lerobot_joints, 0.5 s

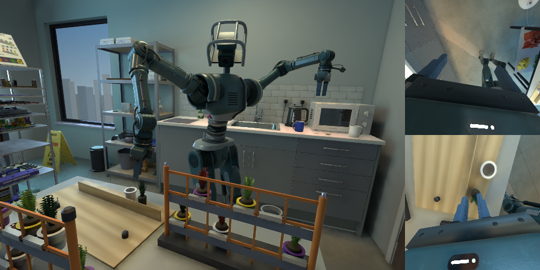R joints 29 125 -89 115 93 -41 127, 80 -588 164, -19 -10 -98, -70 71 7, 21. L joints -21 124 33 89 122 -97 18, 419 405 485, 0 0 -100, 0 -100 0, 110. Torso joints 484. Base. Camera 759 -928 482, -68 70 -22, 71 70 3
{"right_j1.pos": 28.8, "right_j2.pos": 124.7, "right_j3.pos": -88.5, "right_j4.pos": 114.7, "right_j5.pos": 93.5, "right_j6.pos": -41.2, "right_j7.pos": 127.4, "right_grip.pos": 19, "left_j1.pos": -21.0, "left_j2.pos": 124.4, "left_j3.pos": 33.1, "left_j4.pos": 89.5, "left_j5.pos": 122.1, "left_j6.pos": -97.2, "left_j7.pos": 17.7, "left_grip.pos": 100, "t1.pos": 483.6, "forward.pos": 0.0, "left.pos": 0.0, "turn_left.pos": 0.0}

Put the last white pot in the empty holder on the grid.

{"right_j1.pos": 28.4, "right_j2.pos": 120.2, "right_j3.pos": -105.8, "right_j4.pos": 111.4, "right_j5.pos": 81.5, "right_j6.pos": -24.5, "right_j7.pos": 142.1, "right_grip.pos": 19, "left_j1.pos": -21.0, "left_j2.pos": 124.5, "left_j3.pos": 33.2, "left_j4.pos": 89.3, "left_j5.pos": 122.1, "left_j6.pos": -97.3, "left_j7.pos": 17.7, "left_grip.pos": 100, "t1.pos": 482.9, "forward.pos": -0.1, "left.pos": -0.1, "turn_left.pos": 0.0}
